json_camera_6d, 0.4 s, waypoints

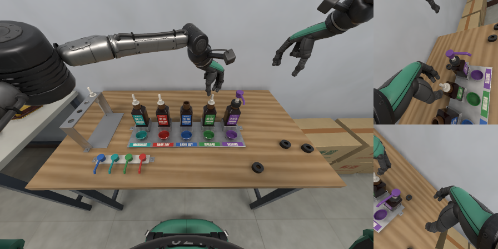R 353 -206 443, -1 68 73, -21 -72 66, 72, tips 15 3 124, 24 90 126, 6 90 126, -10 40 66, -21 39 59. L 106 -139 512, 2 68 73, -69 54 -48, 29, tips 15 -25 124, 24 -69 126, 6 -68 125, -10 -40 66, -22 -39 59. Base. Head 0 41. Camera 517, 0 -68 -74
{"right": {"position": [0.353, -0.206, 0.443], "rotation": [-0.979, 0.146, -0.145, -0.206, -0.718, 0.665], "gripper": 0.072, "thumb": [0.015, 0.003, 0.124], "index": [0.024, 0.090, 0.126], "middle": [0.006, 0.090, 0.126], "ring": [-0.010, 0.040, 0.066], "little": [-0.021, 0.039, 0.059]}, "left": {"position": [0.106, -0.139, 0.512], "rotation": [0.719, 0.500, -0.482, -0.694, 0.535, -0.481], "gripper": 0.029, "thumb": [0.015, -0.025, 0.124], "index": [0.024, -0.069, 0.126], "middle": [0.006, -0.068, 0.125], "ring": [-0.010, -0.040, 0.066], "little": [-0.022, -0.039, 0.059]}, "base": [0.000, 0.000, 0.000], "head": [-0.001, 0.722]}

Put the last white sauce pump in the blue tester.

{"right": {"position": [0.353, -0.206, 0.443], "rotation": [-0.979, 0.147, -0.144, -0.206, -0.718, 0.665], "gripper": 0.073, "thumb": [0.015, 0.004, 0.124], "index": [0.024, 0.091, 0.126], "middle": [0.006, 0.091, 0.126], "ring": [-0.010, 0.040, 0.066], "little": [-0.021, 0.039, 0.059]}, "left": {"position": [0.016, -0.174, 0.489], "rotation": [0.842, 0.384, -0.379, -0.539, 0.622, -0.567], "gripper": 0.030, "thumb": [0.015, -0.025, 0.124], "index": [0.024, -0.069, 0.126], "middle": [0.006, -0.069, 0.125], "ring": [-0.010, -0.040, 0.066], "little": [-0.021, -0.040, 0.059]}, "base": [0.000, 0.000, 0.000], "head": [-0.001, 0.722]}
